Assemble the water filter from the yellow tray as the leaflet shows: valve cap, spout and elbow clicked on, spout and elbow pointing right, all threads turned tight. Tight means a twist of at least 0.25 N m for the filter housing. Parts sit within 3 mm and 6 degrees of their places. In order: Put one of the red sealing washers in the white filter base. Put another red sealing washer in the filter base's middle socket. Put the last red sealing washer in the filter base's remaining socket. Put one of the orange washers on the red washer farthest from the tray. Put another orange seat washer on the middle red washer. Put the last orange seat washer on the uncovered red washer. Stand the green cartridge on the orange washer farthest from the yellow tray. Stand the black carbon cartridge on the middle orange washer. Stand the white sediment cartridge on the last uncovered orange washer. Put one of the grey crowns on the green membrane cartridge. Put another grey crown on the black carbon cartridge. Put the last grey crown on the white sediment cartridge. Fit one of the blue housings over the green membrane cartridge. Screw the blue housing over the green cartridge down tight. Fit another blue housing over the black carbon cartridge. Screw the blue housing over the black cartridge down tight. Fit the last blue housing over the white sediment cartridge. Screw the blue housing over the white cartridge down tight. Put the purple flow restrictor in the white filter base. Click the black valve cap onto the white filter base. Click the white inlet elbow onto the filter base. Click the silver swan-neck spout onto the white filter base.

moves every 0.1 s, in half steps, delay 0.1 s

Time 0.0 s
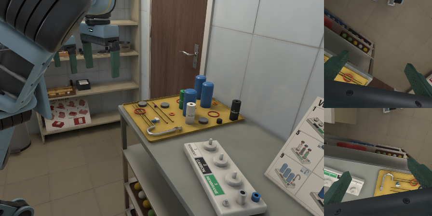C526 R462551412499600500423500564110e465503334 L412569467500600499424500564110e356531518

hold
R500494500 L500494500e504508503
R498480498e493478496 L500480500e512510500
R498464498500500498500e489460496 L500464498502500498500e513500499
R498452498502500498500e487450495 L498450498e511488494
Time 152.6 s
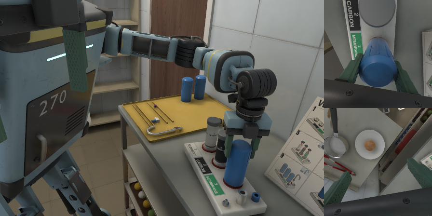C526 R475527306499600501529500596110e402474278 L561601383499600500600501499057e528544453

L500500500500568500500
L500500500500596500500
L498500500500602500500
L498500500500604500500
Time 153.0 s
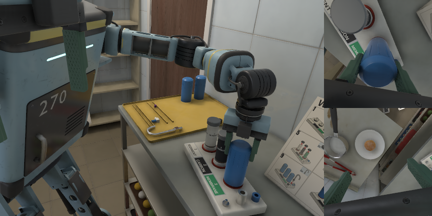C526 R475527306499600501529500596110e402474278 L561601383500600500585500448057e529544453

L498500500500604502500
L498500500502606502500
L498500502502604502500
L498500502502606502500
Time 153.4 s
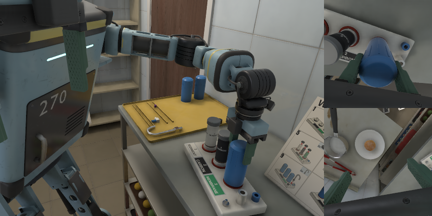C526 R475527306499600501529500596110e402474278 L561601383500600500523500403057e529543454

L498500502502606500500
L498500502502604500500
L500500502504604501500
L500500502504604501500
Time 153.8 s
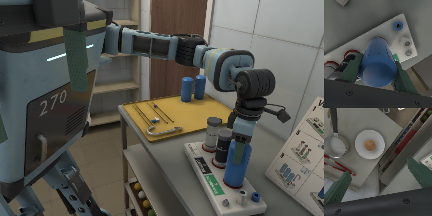C526 R475528306499600501529500596110e402474278 L561601383500600499446499416057e529543454

L500500502504606501500
L500500502504604501500
L500500502504604499500
L500500502504604499500
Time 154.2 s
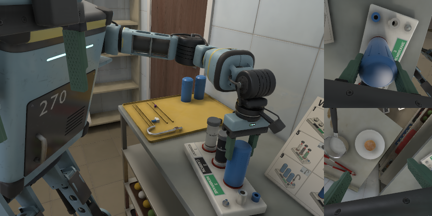C526 R475527306499600501529500596110e402474278 L561601383500600499402499480057e529542454

L502500502502604498500
L502500502502606498500
L502500502502606498500
L502500502502604498500
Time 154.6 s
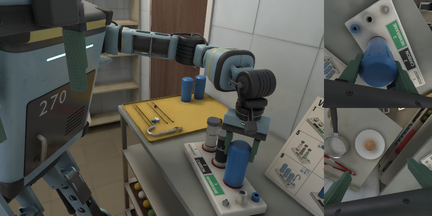C526 R475528306499600501529500596110e402474278 L561602383499600499417500556057e529542454

L502500502502604498500
L502500500502604498500
L502500500502606498500
L502500500502606498500
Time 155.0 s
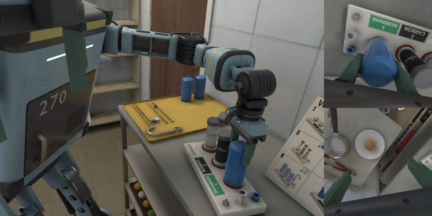C526 R475527306499600501529500596110e402474278 L561602383499600499482501598057e529541454

L502500500502606498500
L502500500502604498500
L500500500502604498500
L500500500502580498500
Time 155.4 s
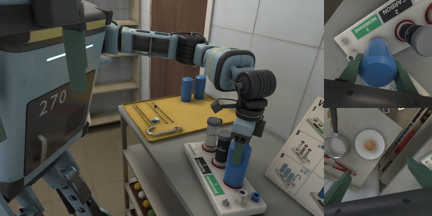C526 R475527306499600501529500596110e402474278 L561602383499600499559501581057e529541453

L500500500500538498500
hold
hold
L500500500500500498510
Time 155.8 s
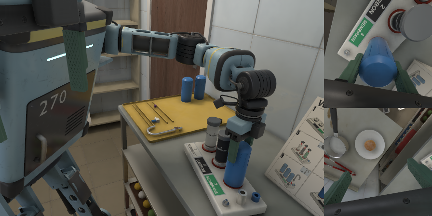C526 R475527306499600501529500596110e402474278 L561602383499600500578501562057e529541454

hold
hold
hold
L502500500500492500500
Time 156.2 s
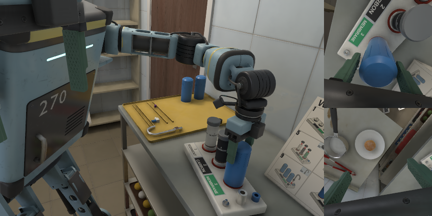C526 R475527306499600501529500596110e402474278 L561602383500600500578500562067e529541454

L502500500500456500500
L500500500500418500500
L500500500500400500500e500494500
L500500500500396500500
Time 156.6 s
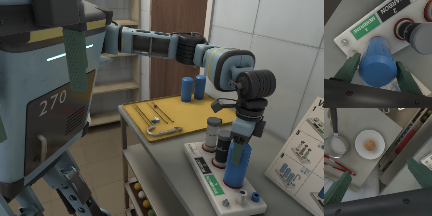C526 R475527306499600501529500596110e402474278 L561602383500600500546500589067e529541453

L500498500500396498500
L500500502500396498500
L500500500498396500500
L500500500498396500500
